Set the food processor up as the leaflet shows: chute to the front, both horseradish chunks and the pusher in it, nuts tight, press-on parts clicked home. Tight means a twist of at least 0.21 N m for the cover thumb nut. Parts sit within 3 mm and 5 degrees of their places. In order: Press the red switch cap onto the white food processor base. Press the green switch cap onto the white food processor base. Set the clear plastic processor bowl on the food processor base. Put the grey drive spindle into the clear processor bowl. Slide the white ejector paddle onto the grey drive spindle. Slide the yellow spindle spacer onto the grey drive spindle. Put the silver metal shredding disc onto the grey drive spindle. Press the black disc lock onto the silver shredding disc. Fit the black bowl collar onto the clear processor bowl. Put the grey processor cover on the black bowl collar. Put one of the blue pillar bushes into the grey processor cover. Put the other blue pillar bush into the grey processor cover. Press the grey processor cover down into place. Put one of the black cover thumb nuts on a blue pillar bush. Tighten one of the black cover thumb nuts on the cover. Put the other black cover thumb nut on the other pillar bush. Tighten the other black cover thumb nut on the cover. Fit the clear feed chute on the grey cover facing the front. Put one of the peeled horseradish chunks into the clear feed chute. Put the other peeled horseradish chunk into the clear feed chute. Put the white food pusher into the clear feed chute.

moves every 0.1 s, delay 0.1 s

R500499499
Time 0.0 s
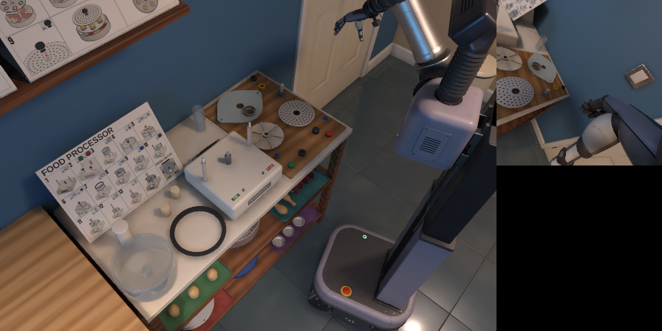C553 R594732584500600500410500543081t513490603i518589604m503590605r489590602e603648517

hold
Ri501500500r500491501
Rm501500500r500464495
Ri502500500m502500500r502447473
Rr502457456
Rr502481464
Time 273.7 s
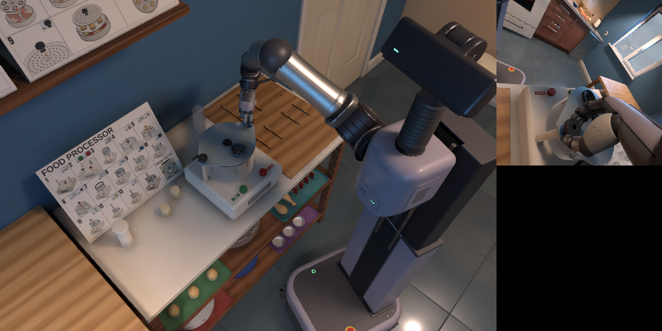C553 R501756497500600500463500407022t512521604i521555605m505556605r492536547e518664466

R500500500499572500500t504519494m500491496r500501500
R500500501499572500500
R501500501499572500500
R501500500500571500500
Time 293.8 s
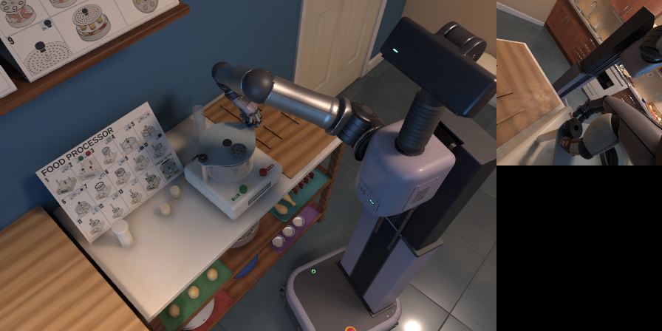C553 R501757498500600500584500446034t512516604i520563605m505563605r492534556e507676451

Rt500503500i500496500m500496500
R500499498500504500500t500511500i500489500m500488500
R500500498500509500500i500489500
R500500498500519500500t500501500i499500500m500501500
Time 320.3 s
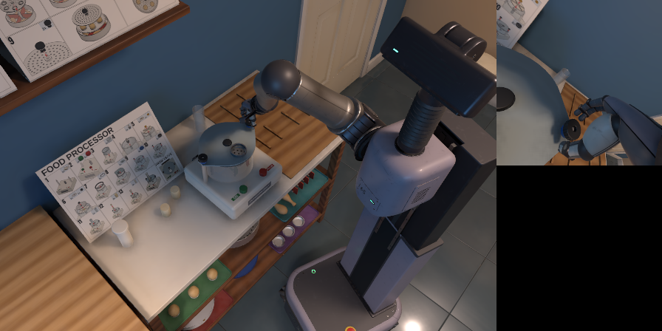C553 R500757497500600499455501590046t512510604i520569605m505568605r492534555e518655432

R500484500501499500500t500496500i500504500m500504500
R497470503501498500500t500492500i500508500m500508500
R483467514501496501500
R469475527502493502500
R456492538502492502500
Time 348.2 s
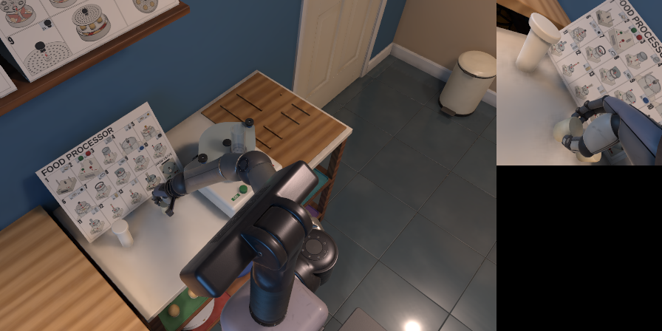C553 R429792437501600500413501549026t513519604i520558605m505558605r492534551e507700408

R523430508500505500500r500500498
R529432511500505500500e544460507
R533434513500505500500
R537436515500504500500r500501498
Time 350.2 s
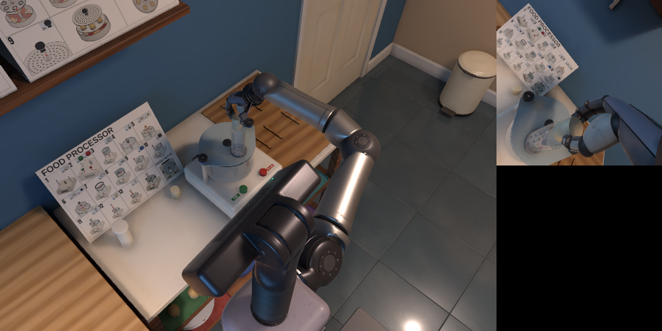C553 R492723468500600499427501569026t513519604i520558605m505557605r492536547e565684404

hold
hold
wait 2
R499500499
R498502499501500499500
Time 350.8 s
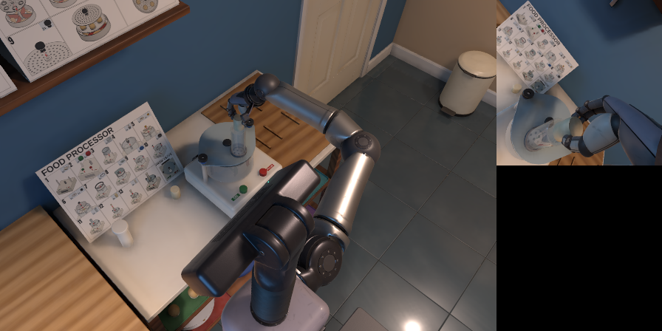C553 R492724468500600500427501569026t513519604i520558605m505557605r492536547e565684404

R498504499501500498500
R498505499
R498506499
R499506499
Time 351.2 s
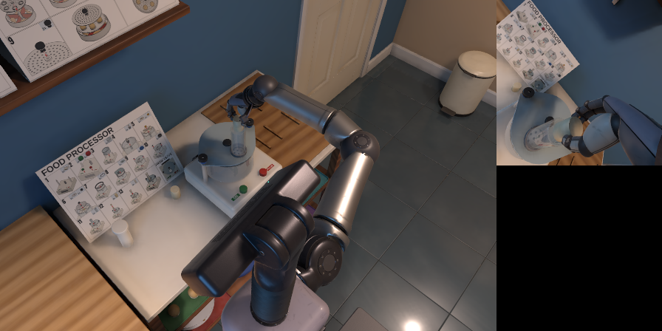C553 R492725468502600500427501569026t513519604i520558605m505557605r492536547e565683404

R499505498
R500505498501500501500
R500505498502500502500
R500506498503500503500
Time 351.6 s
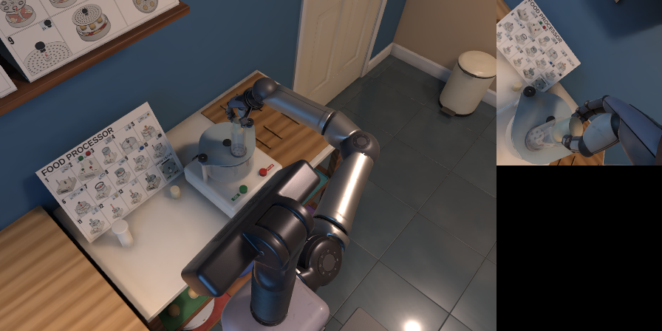C553 R492728468501600501427500569026t513519604i520558605m505557605r492536547e565684404

R500506498503500503500
R500506498503500503500
R500506498503500503500
R500506498503500503500
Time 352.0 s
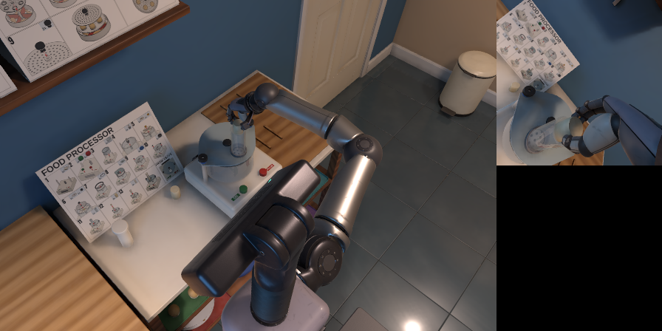C553 R492730468497600505427495569026t513519604i520558605m505557605r492536547e567687403

R500505498
R500503498
hold
hold
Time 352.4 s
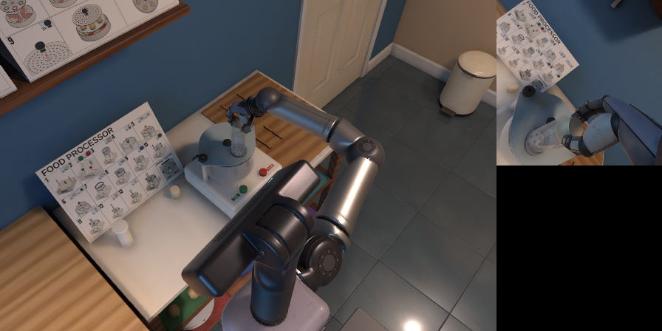C553 R492731468496600506427493568026t513519604i520558605m505557605r492536547e569688403

R500500499
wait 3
Rt502511498i499494499m500495499
R500498499t501504500i500498500m500498500
Rt500499500i500501500m500501500
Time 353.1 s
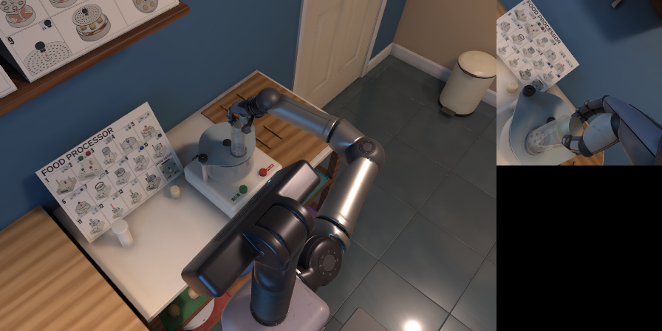C553 R492731468496600506427493568027t514518605i520558606m505558605r492536547e569688403

Rt499498500i500502500m500502500
Rt500497500i500503500m500503500
Rt500496500i500504500m500504500
R499499499t500490500i500511500m500512500r500499504
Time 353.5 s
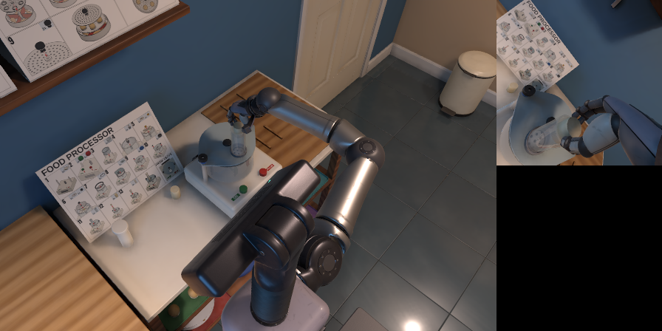C553 R492731468496600506427493568032t513516605i521561606m505560605r492536547e569688403

R499497498
R496488495t499494500r500499505
R491481489r500499505
R478489479i499501500r500499504
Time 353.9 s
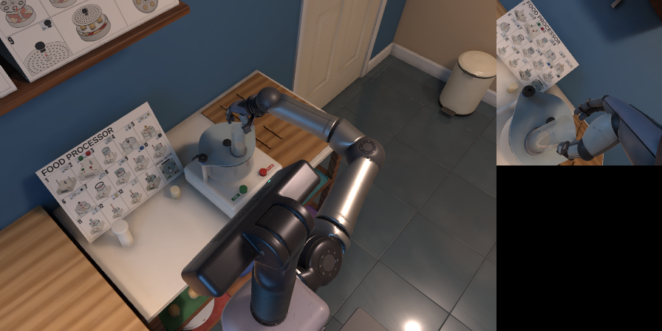C553 R492729468496600506427493569051t513507605i521571606m505571606r492534552e569688403

R464504470499500499500r500500503
R453521467e479488509
R448532469e469487513
R445539475499500499500e460487515
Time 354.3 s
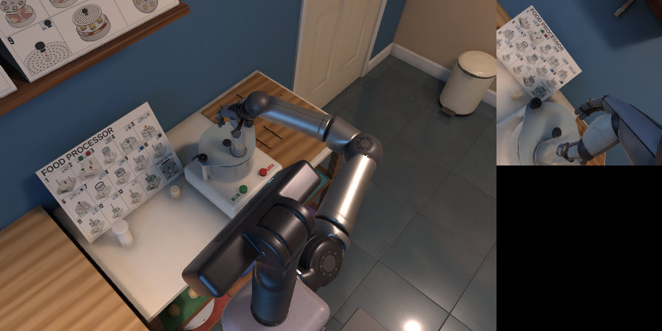C553 R479732458497600505428494569052t512506605i520571606m505572605r492534555e563684405

R444542480
R444545485498500500500
R445547490498500500500
R447549494
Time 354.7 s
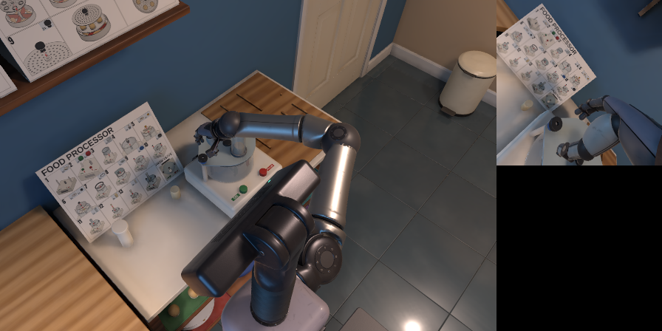C553 R464744453498600504428496569052t512506605i520571606m505572605r492534555e546680410

R449551498499500500500
R451553501499500500500
R455556503499500499500
R459559505e445539499
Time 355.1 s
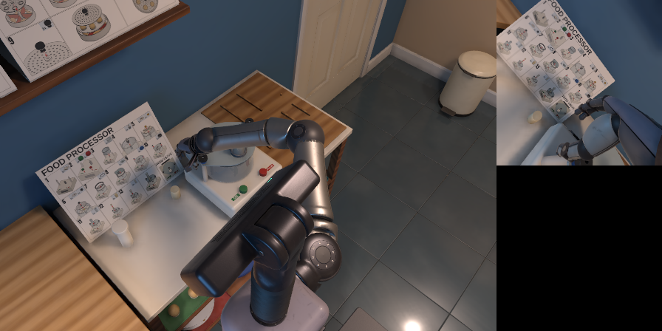C553 R448761452499600502428498569052t512506605i520571606m505572605r492534555e526685412

R464561506
R472563506500500500500
R479561505499500500500
R487553503
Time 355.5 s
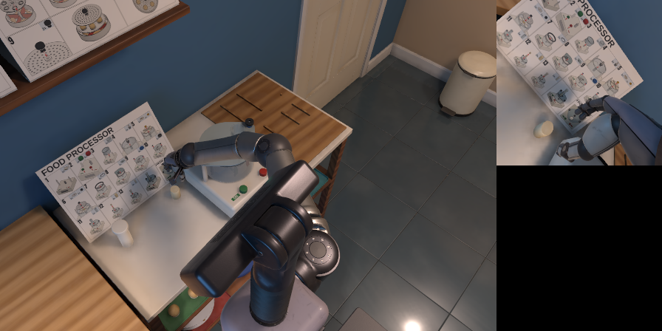C553 R437780454500600500427500569052t512506605i520571606m505572605r492534555e510700410

R493541502500500500500
R498525502
hold
hold
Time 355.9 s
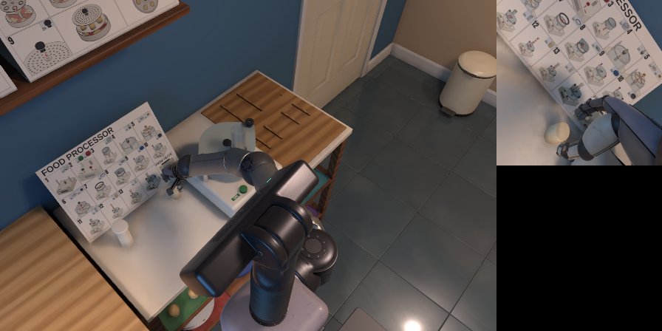C553 R434794455500600500427501569052t512506605i520571606m505572605r492534555e505709407

hold
R500499499
hold
hold
R500508499t500503500i500497500m500496500
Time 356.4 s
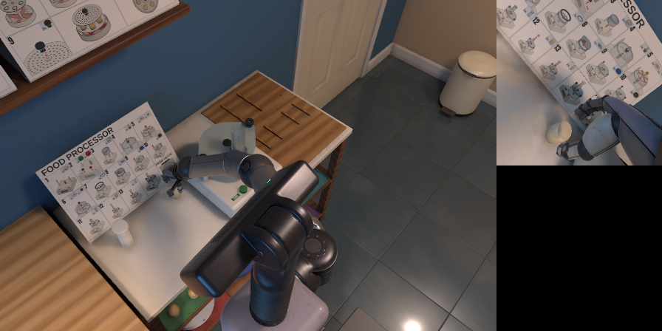C553 R434794455500600500427500569052t512506605i520571606m505571605r492534555e505709407

R500516499i500496500m500495500
R500522498t500504500m500495500
R500520499t500503500i500496500m500495500
R500514499t500504500i500495500m500495500
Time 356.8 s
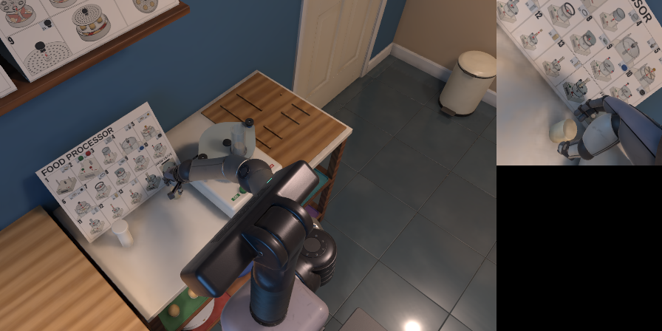C553 R434800455500600500427500569044t513510605i520567606m505566606r492534555e504714405

Ri500495500m500494500
R500502499t500504500i500494500m500494500
Rt500505500i500494500m500494500
Ri500494500m500494500
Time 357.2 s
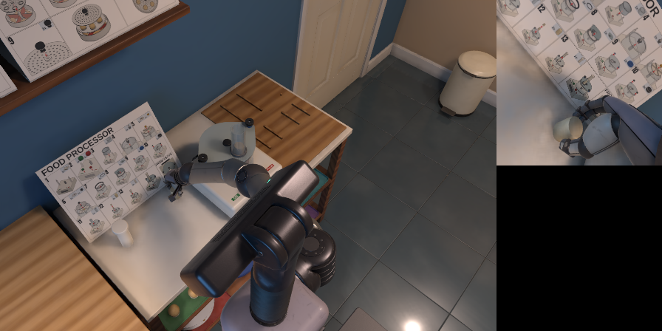C553 R434802455500600500427500569032t513514605i520560606m505559606r492534555e503716404

Rt500505500i500493500m500494500
Rt500501500i500495500m500499500
Rt500507499i500497499m500498499
Rt501513497i499496498m500496497r500500498
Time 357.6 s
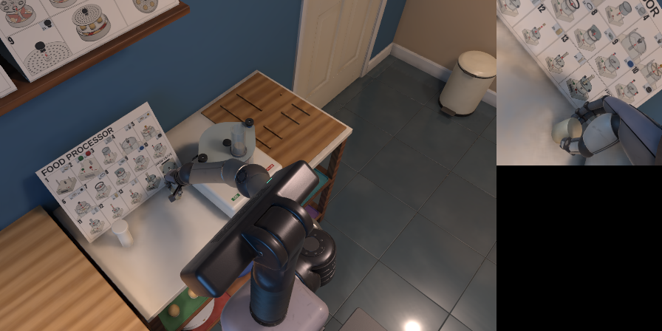C553 R434802455500600500427500569028t512516605i520557606m505556606r492534555e503716404

R500497498t501515497i499495498m500494498
R500485499t501511497m500495498r500500497
R500469499t501510498
R502451500r500500498e518461514
